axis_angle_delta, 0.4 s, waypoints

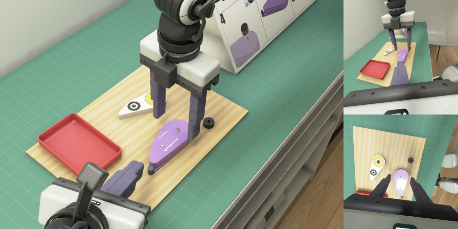R 463 -201 54, 0 0 -100, -91 41 0, 70. L 490 -44 97, -7 -87 -49, -100 7 0, 0. Base. Camera 346 326 652, 16 -66 -73, -97 -26 3

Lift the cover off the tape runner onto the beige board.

right position: -0.2 0.0 -2.6; rotation: 0.72 -0.69 0.00 0.5
left gripper: 0.0
base: 0.0 0.0 0.0
